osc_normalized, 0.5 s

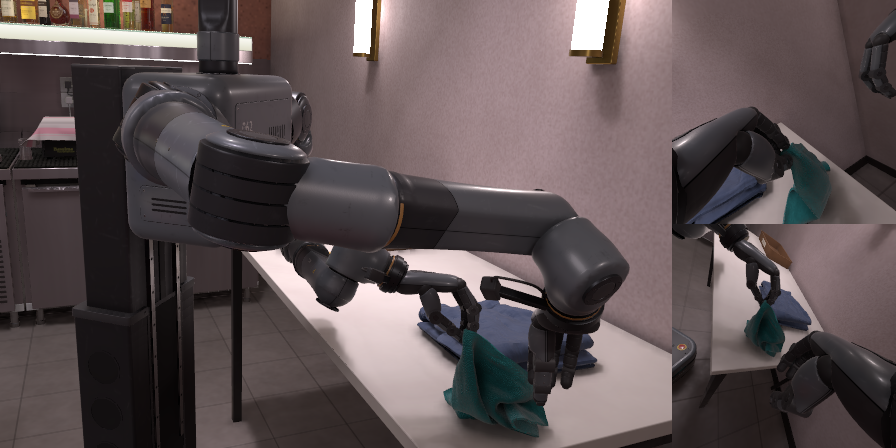R 573 -138 987, -1 0 -100, 4 100 0, 30, tips 17 23 124, 26 70 125, 6 70 125, -15 70 121. L 461 55 954, 52 -13 -85, -79 -45 -42, 0, tips 17 -43 121, 24 -57 124, 6 -57 123, -13 -53 121. Base. Camera 506 -885 1367, -27 93 -25, 96 29 4

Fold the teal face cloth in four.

[0.000, 0.000, 0.000, 0.000, 0.000, 0.000, 0.37, 0.000, 0.000, 0.000, 0.000, 0.000, 0.000, 0.000, 0.000, 0.000, 0.000, 0.000, 0.000, 0.099, 0.053, 0.469, 0.203, 0.027, -0.244, 1.00, 0.000, 0.000, 0.000, 0.000, 0.000, 0.000, 0.000, 0.000, 0.000, 0.000, 0.000, 0.000, 0.000, 0.000, 0.000]
